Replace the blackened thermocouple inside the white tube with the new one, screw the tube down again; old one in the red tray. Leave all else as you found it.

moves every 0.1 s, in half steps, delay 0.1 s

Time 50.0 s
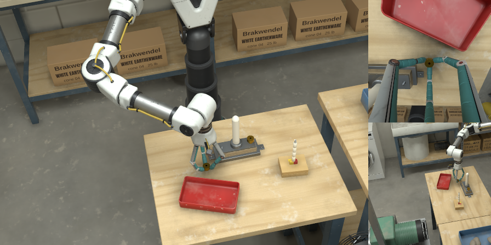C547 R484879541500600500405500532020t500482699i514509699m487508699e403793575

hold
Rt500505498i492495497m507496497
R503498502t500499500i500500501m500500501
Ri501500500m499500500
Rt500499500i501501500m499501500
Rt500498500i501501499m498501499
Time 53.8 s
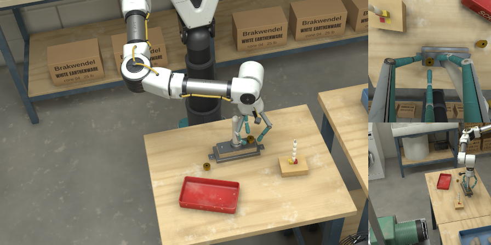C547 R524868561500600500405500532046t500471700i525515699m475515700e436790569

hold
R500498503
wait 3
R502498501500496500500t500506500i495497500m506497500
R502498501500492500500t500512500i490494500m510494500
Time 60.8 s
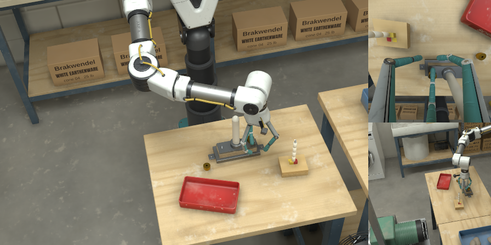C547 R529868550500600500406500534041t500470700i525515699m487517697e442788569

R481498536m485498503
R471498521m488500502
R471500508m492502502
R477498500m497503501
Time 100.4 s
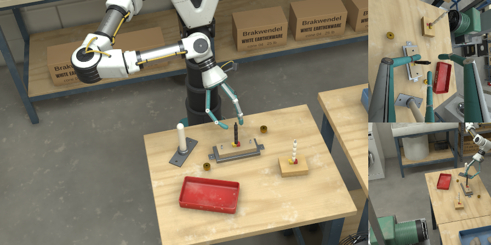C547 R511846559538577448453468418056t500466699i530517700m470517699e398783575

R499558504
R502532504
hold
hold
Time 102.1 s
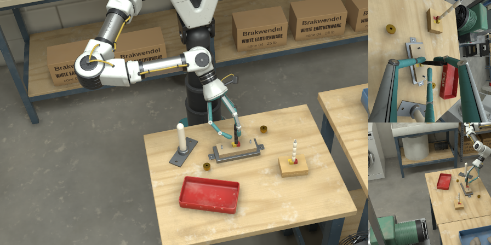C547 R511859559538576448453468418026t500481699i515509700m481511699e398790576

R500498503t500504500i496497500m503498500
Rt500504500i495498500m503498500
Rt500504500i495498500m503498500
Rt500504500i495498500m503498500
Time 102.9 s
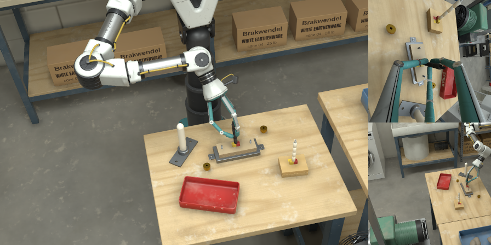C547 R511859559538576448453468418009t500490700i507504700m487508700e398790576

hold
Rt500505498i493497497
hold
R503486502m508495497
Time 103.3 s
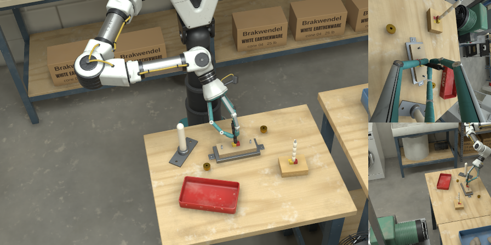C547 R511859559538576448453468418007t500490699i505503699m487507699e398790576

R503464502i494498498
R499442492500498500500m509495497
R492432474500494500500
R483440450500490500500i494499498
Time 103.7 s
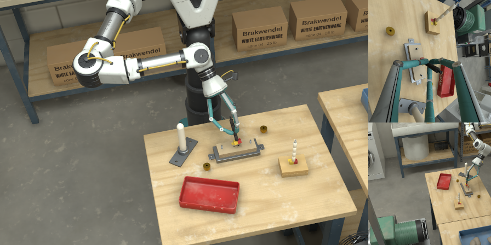C547 R511852558539577449454468417007t500491699i505503699m488507699e397788576

R476464426498488499500e441456521
R472482411498484499500
R470494404498484499500
R468498403498482499500i494499498m509493496
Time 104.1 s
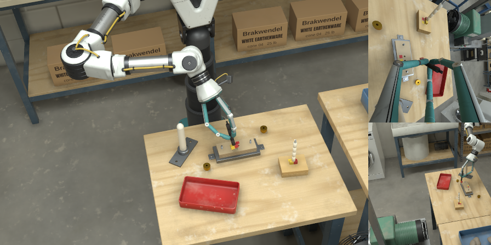C547 R507847545543576451460468414007t500491699i504503699m488507699e389780578

R468498403498482499500
R468496403498482499500
R468496403498484496500m508494497
R469496401497484498500t500502500i497501500m505496498
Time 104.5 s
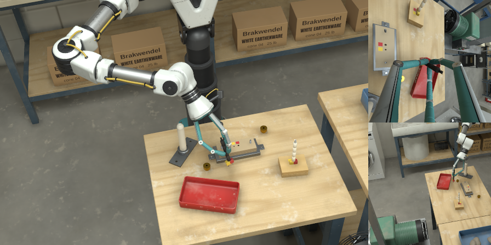C547 R502847528548576456469468410007t500491699i504503699m487507699e382778582

R469498401497484498500
R468500403498482499500t500502499m507495497
R468502406497482498500i498499499
R475512423497486498500
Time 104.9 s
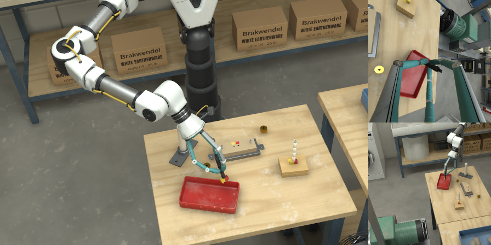C547 R496847511553575461478468408008t500490699i504505699m487507699e381778583

R485528451
R496534479
R501522496
R502508501
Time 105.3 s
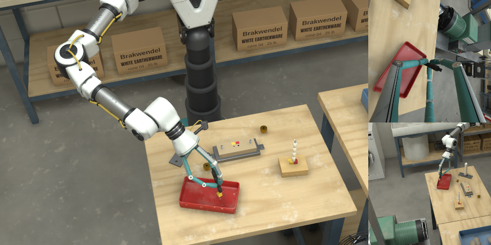C547 R494852502556574463482467407008t500489699i504504699m488506699e383782582

Rt500504499i499498499m506496498
hold
hold
R502516501
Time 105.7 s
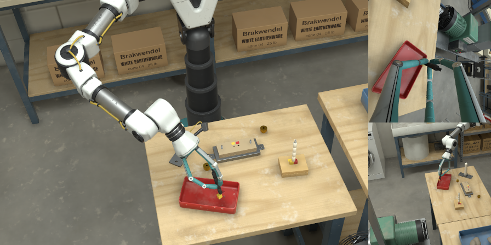C547 R494852502556574463482467407007t500489699i505504699m488507699e383783582

R500536500
R500552500
R499556504
R492550511
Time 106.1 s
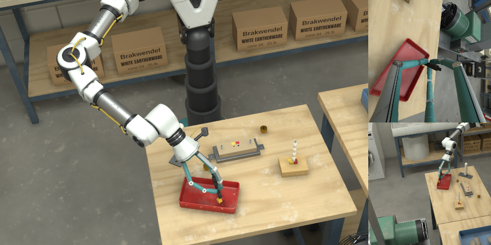C547 R494859502556574463482467407007t500489699i505504699m488507699e384785582

R481544518e489518512
R470536523e477510517
R467532527
R464538528t500505498m504493498
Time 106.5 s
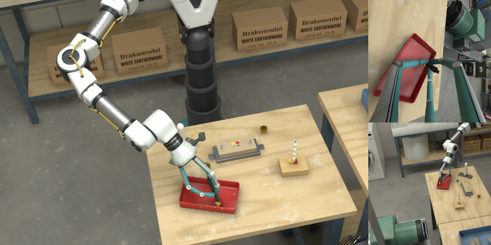C547 R490866504556574462482466408007t500489699i505503699m490507698e383788584

R471540525i500499500m503494498
R476540522
R482540517
R490526510
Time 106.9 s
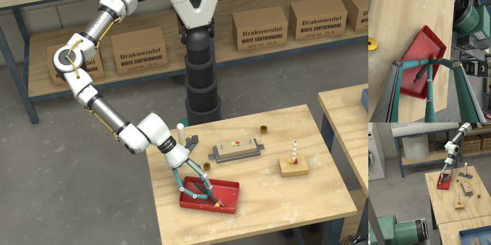C547 R485874508556574462482467407007t500490699i505503699m489507698e378790587

Rt500504499i496498498
hold
R502496504i498499499
hold
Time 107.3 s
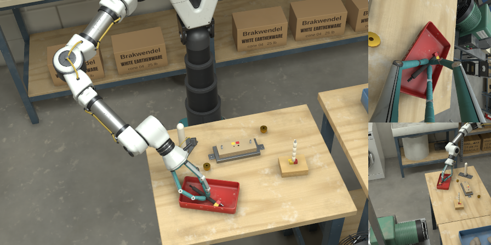C547 R483877508556574462482467407005t500490698i503501698m488506698e378792588

Ri497499499m504499499
Ri497498499
Rt500498500i502500500m499503501
Rt500491501i510505501m494505502
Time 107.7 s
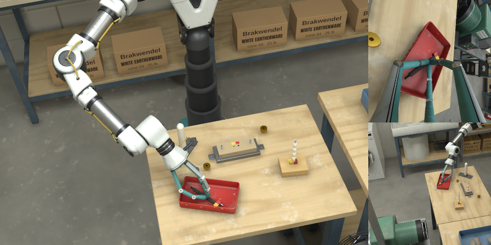C547 R483877509556574463482467407002t500492698i503503698m492504697e378792588

Rt500488501i514507501m491506502
Rt500491501i512507501
hold
R502492504
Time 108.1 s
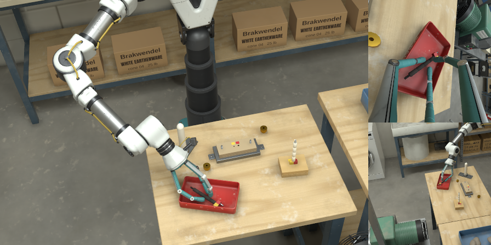C547 R483877509556574462482467407026t500480699i517510699m483510699e378792588

R502468504
R503440502
R503408502504508501500
R504388505510520500500
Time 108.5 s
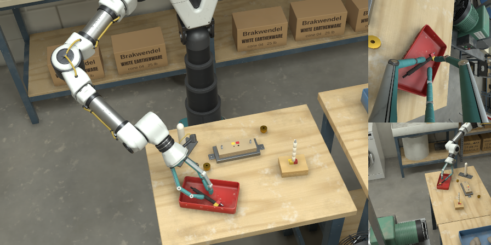C547 R483871508556574462482467408027t500480699i518510699m483510699e377790589

R506376505514532501500
R511374506519540502500e502432484
R526378512522544501500e521432473
R544390518523548500500
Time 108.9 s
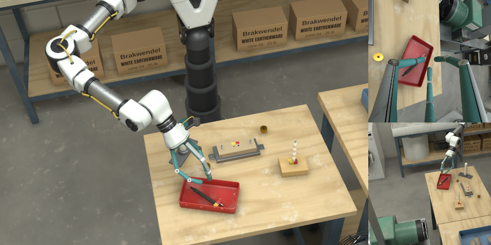C547 R484850509548578459465475410028t500480699i518510699m483510699e376780587

R557418521524552501500
R565446524524556501500
R578470526527558501500
R590484530527560501500
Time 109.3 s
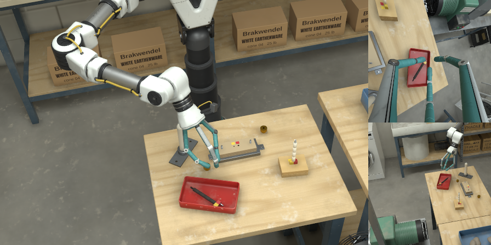C547 R493838512535584458438487422028t500480699i518510699m483510699e385771580

R602492534527560501500
R608494537527560501500
R609494538527560501500
R609494538527560501500
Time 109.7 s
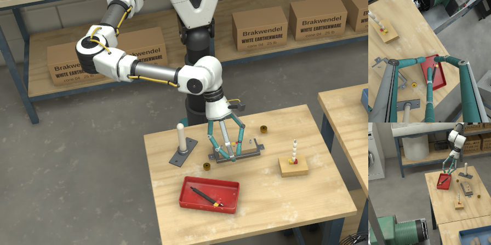C547 R509837518521591463415498448028t500480699i518510699m483510699e406768570

R609494538526558499500
R609496538526558499500
R608496537526558499500
R608496537526558499500
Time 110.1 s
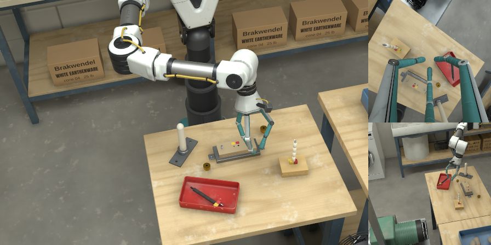C547 R527837525509596473402504481028t500480699i518510699m483510699e431767566

R608496537526558499500
R606496535526558499500
R605496534526558499500
R599498532524554501500
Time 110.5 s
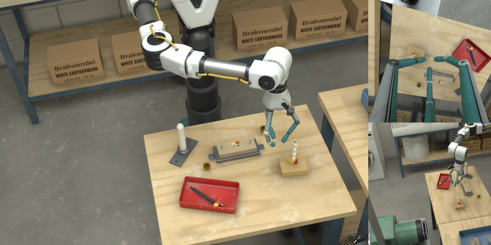C547 R545837531502599488401504517028t500480699i518510699m483510699e456767568

R581502529520546500500
R560506523514534501500
R532506514
R514502508503508500500
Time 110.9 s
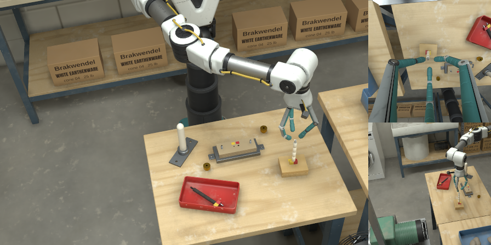C547 R558837537499600500409500542028t500480699i518510699m483510699e476768575

hold
hold
hold
hold
hold
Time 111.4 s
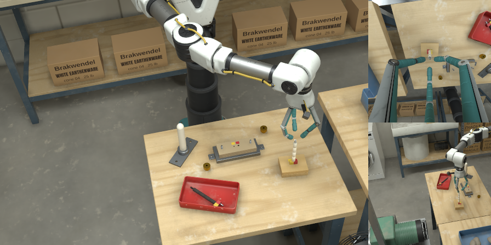C547 R559838537500600500410500544028t500480699i518510699m483510699e479768577

R499530502t500496500i503502500m496502500
R498562499t500494500i505503500m494503500
R500590500
R502592501
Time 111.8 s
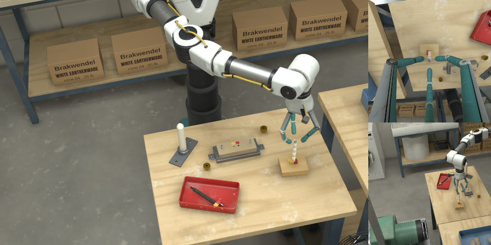C547 R559844537500600500410499543037t500475699i521513699m478512699e479770577

R500582503t500499500
R499562504498500499500
R500538503
hold
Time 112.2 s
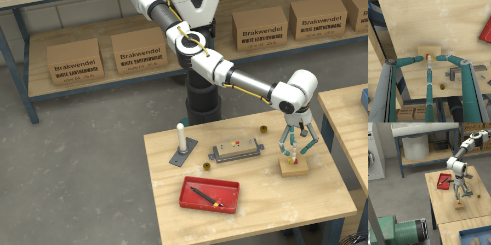C547 R559858537500600500410500544040t500474699i523513699m477513699e480778578

hold
hold
hold
Rt500504500i496498500m504498500
hold
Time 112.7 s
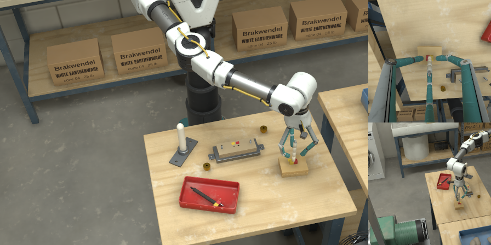C547 R559859536500600500410500543040t500474699i523513699m477513699e479779578

Rt500504500i496498500m504498500
Rt500504500i496498500m504498500
Rt500504500i496498500m504498500
Rt500504500i496498500m504498500
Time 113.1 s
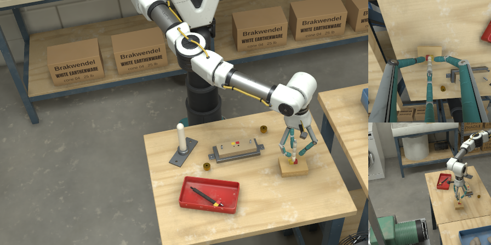C547 R559859536500600500410500543027t500480699i517510699m483510699e479779578

Rt500504500i497497500m504498500
Rt500504500i497497500m504498500
Rt500504500i496498500m504498500
Rt500504500i496498500m504498500
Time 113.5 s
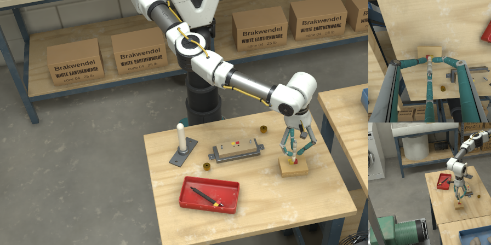C547 R559859536500600500410500544017t500485699i513507699m487508699e479779578

Rt500504500i496498500m504498500
Rt500504500i496498500m504498500
Rt500501500i499500500m501499500
Rt500504498i494497497m506496497
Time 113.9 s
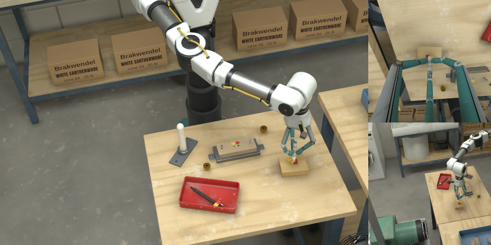C547 R559859536500600500410500543010t500489700i510506700m490506700e479779578

Rt500506497i491495496m509494496
hold
Ri493495497m508496497
hold
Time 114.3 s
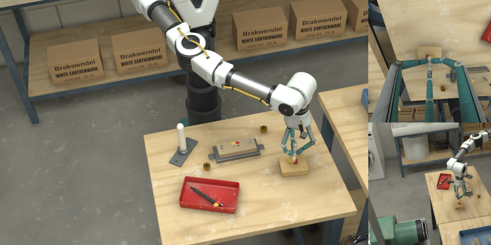C547 R559859536500600500410500544008t500489699i509505699m491505699e479779578

R499486504
R499464504
R492442507
R476428515
